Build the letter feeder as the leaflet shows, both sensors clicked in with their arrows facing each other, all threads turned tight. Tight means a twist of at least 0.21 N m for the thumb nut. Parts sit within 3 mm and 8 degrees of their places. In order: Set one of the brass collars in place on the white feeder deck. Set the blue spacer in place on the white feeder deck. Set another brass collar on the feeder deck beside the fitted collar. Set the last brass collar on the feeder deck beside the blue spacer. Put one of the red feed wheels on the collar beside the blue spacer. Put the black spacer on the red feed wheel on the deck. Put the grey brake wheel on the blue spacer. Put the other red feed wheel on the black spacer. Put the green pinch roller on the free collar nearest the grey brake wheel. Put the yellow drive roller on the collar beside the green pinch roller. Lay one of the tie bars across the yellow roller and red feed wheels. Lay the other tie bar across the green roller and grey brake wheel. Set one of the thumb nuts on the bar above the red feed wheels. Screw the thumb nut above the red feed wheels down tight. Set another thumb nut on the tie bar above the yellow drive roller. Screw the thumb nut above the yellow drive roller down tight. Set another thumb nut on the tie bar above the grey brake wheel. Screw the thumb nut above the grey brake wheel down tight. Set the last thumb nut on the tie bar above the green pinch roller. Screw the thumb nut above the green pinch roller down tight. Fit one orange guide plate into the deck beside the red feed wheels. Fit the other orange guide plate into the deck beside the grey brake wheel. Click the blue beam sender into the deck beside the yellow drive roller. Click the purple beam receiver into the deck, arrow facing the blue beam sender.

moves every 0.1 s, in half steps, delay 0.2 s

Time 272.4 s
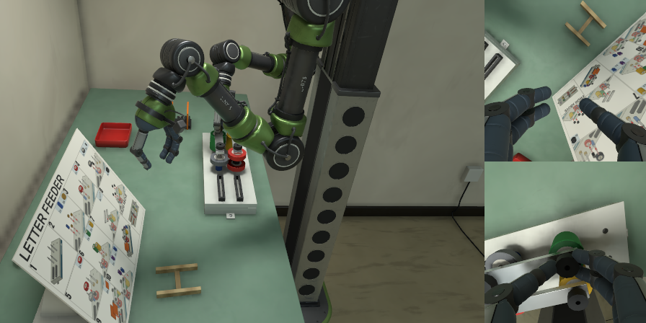C534 R497659536500600500514500599017t500483643i512517646m488517646e568621602 L465627437500600500431500427034t500526646i512475646m488475647e538630467

R500498500499550501500
hold
hold
hold
hold
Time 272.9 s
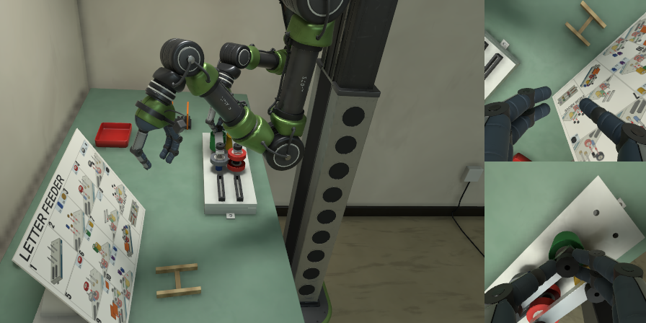C534 R496659536500600500556500583017t500483643i512517646m488517646e566618610 L465627437500600500431500427034t500526646i512475646m488475647e538630467

R501498501t500518492i500485494m500484494 L498506528500504500500t500496500i500505500m500505500
R501496501t500504499i500496499m500496499 L497514560500508500500t500492498i500506499m500506499
Rt500499500i500501500m500501500 L493522594500512500500t500497500i500502500m500503500
R500492503t500498500i500502500m500502500 L492526615500514500500t500492497i500506498m500506498
R489472509500506500500t500497500i500503500m500503500 L490530626500516500500t500484494i500513496m500513496
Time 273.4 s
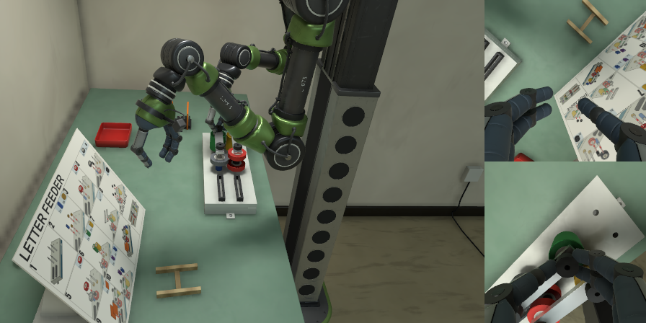C534 R496659536500600500556500583019t500482644i512517646m488519646e566618611 L464629443500600500429500429025t500521645i512479646m488479646e541630468

R472454518501510499500i500503500 L490532629500518500500t500497500i500502500m500503500
R444456538501518499500 L489532631501518501500t500506503i500496502m500496502
R420474557504524498500t500499500i500504500m500502500 L489532631503518500500t500511504
R409486576504528498500t500497501m500503500 L489532631503516500500
R408490589504528498500t500497501i500503500 L489532634503516500500
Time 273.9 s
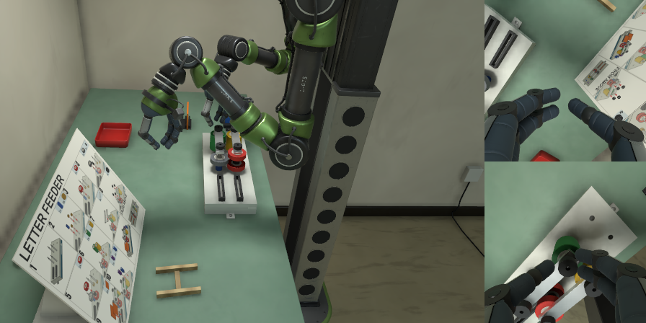C534 R492653539501600500560500580026t500479644i512521646m488522646e567620605 L462635467500600499422499438014t500515644i512484645m488484646e544630468

R415488601503526500500t500497501 L489532634503516500500
R423488608501526501500t500498501 L489532634501518499500
R434488616501524501500 L490532632501518499500
R447488623501524501500 L489530631503518500500
R465488628503522500500t500499500 L487530632503518500500
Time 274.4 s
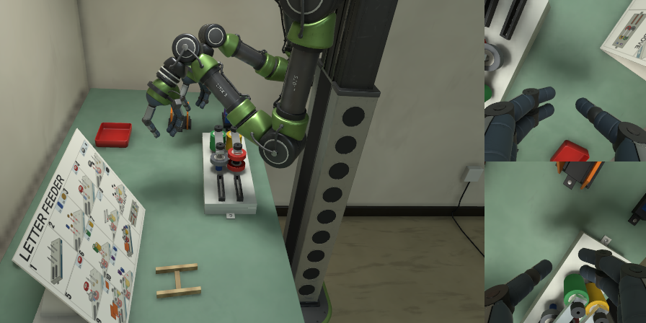C534 R473650558502600501575498566032t500475645i512524646m488525646e564625584 L459642496500600499415500448025t500521645i512480647m488480647e539630470

R482490630503522500500 L487530632503516500500
R500494630503520500500 L490532632501516501500
R519496631503520500500 L490532632501516501500
R535498627501520499500 L490532632501518501500
R549498624501520499500 L489532631503518500500
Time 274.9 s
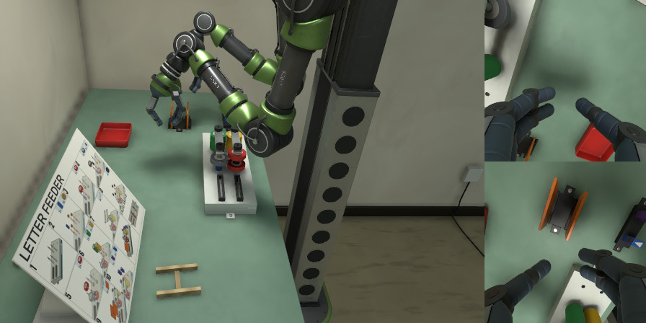C534 R465648588502600501586498551034t500474645i512524646m488525646e553628570 L456650527500600499408500461025t500521645i512480647m488480647e529628481

R559498619500520500500 L489532631503518500500
R569498614500520500500 L487532629503518500500
R577498608500520503500 L487530629503516500500
R581498598500518503500 L490530629503516500500
R577496579500516503500 L490530629501516501500
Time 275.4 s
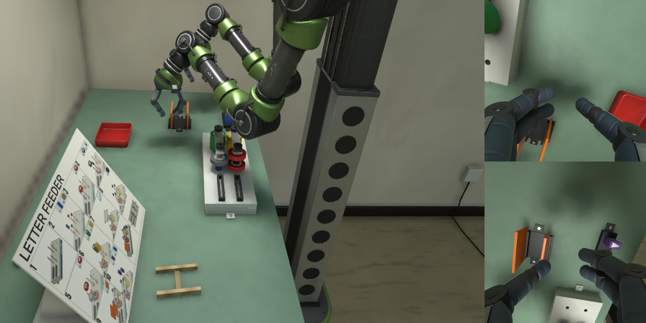C534 R475648612502600500592498539034t500474645i512524646m488525646e547628566 L454656553500600499404500472025t500521645i512480647m488480647e523624493

R565496559501512501500 L489532628501518501500
R543496534 L489530625501518501500
R522498515 L490528615503516500500
L491522592503512500500
L493514564503508500500
